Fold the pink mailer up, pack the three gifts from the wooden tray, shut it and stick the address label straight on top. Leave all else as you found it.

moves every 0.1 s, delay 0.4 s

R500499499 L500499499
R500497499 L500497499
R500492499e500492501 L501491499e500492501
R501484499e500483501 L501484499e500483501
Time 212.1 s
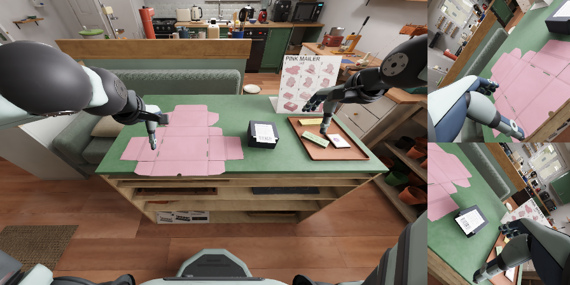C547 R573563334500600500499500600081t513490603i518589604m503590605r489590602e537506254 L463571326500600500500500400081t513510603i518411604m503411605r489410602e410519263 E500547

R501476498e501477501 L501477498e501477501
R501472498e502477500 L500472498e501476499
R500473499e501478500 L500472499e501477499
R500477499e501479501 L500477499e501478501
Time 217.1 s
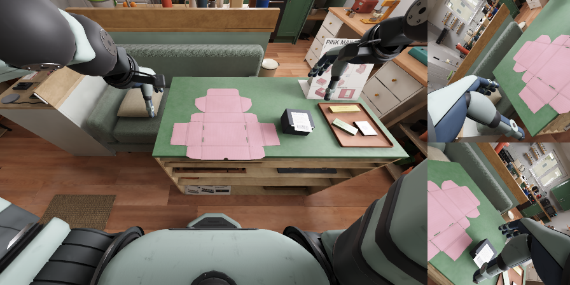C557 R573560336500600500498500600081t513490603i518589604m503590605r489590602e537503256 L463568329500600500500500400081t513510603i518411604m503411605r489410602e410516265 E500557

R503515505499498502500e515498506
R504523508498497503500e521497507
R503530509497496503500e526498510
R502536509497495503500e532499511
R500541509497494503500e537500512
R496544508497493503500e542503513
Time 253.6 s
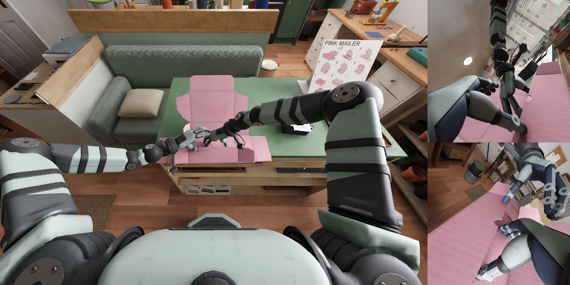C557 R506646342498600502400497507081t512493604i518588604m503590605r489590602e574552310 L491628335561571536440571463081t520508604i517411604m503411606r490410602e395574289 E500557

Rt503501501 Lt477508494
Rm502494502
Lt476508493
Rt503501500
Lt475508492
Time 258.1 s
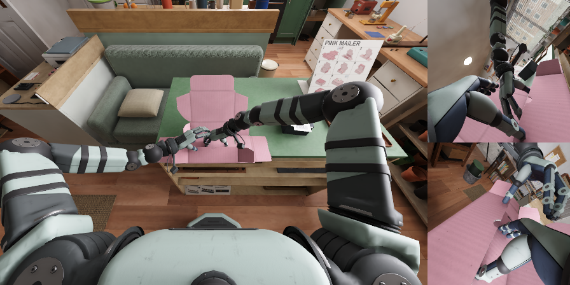C557 R505646342497600502400497507081t514492603i518588604m504590605r489590602e574552310 L491628335561570536440571463081t515511603i517411604m503411606r490410602e395574289 E500557

Lt494506497
Lt495506497
Rt501501500m501491502 L500502496502500499500t494506497
L502493488502499498500t492505497
L503487479505498494500t493505497
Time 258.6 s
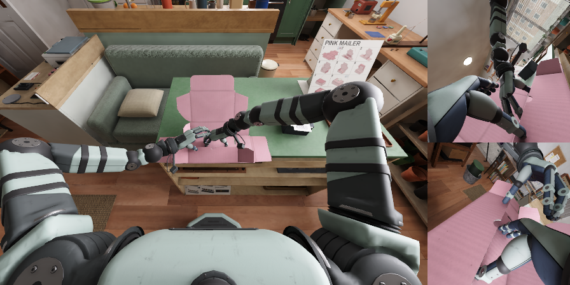C557 R505646342497600502400497507081t514492603i518588604m504590605r489590602e574552309 L491628336561570537440571463081t517510603i517411604m503411606r490410602e395574289 E500557

L501486472508497489500t495504497
L497491470509497486500t497503498
L493495470510497485500
Rt500502501m500492503 L487500469509498488500t499503499
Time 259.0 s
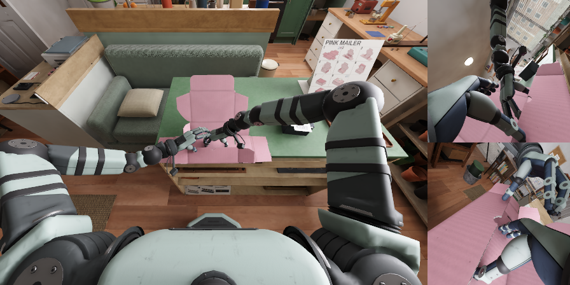C557 R505646341497600502400497507081t514492603i518588604m504589605r489590602e574552309 L491626332561569539442572463081t513514601i517411604m503411606r490410602e394573287 E500557

L481506467505498492500t502497502
Rt499502501 L484507476502499496500t504494504
Rt499502500 L493504489t504493504
hold
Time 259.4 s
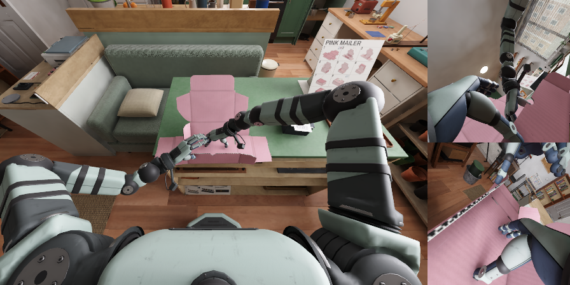C557 R505646341497600502400497507081t514492603i518588604m504589605r489590602e574552309 L490622320570551549458586471081t509518599i517411604m503411606r490410602e391582282 E500557

Lt501498501
hold
hold
Rt499502500
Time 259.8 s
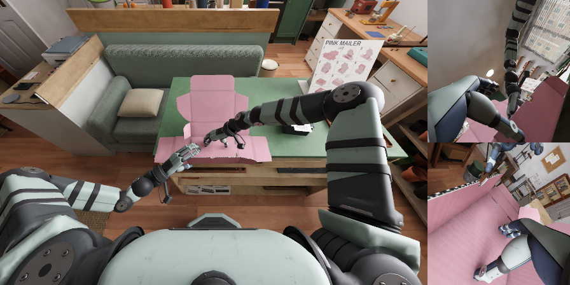C557 R506646341497600502400497507081t513492603i518588604m503589605r489590602e575552309 L485623313572546552462589473081t512512603i517411604m503411606r490410602e388587276 E500557

hold
Rm500492502
hold
hold
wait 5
